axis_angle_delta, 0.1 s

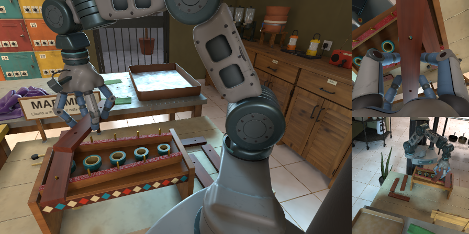R 500 101 1008, 0 0 -100, 100 -4 0, 64, tips 0 -41 157, 42 0 157, 0 42 157, -41 0 156. Base. Camera -37 239 1302, 66 -57 -49, -64 -77 2

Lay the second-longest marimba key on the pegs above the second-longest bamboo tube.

position: -2.9 1.7 -0.8; rotation: 0.00 0.00 1.00 10.0; gripper: 4.9; thumb: 0.0 0.9 -0.2; index: -1.6 -0.2 -0.4; middle: 0.0 -1.5 -0.4; ring: 1.5 -0.2 -0.5
base: 0.0 0.0 0.0
